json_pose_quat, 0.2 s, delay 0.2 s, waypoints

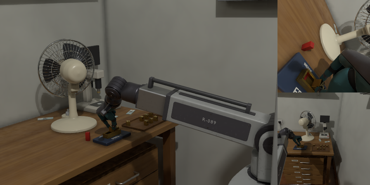R 700 60 58, -1 -40 -91, 100 -4 1, 0, tips 15 33 122, 16 61 122, 6 34 78, -8 30 70, -17 31 63. Camera -311 1101 557, 62 -75 -24, -78 -63 -3
{"arm": {"position": [0.700, 0.060, 0.058], "rotation": [0.146, 0.706, 0.677, -0.147], "gripper": 0.000, "thumb": [0.015, 0.033, 0.122], "index": [0.016, 0.061, 0.122], "middle": [0.006, 0.034, 0.078], "ring": [-0.008, 0.030, 0.070], "little": [-0.017, 0.031, 0.063]}}

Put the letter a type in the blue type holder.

{"arm": {"position": [0.700, 0.060, 0.056], "rotation": [0.150, 0.710, 0.672, -0.148], "thumb": [0.015, 0.038, 0.121], "index": [0.016, 0.057, 0.121], "middle": [0.006, 0.033, 0.078], "ring": [-0.008, 0.030, 0.069]}}
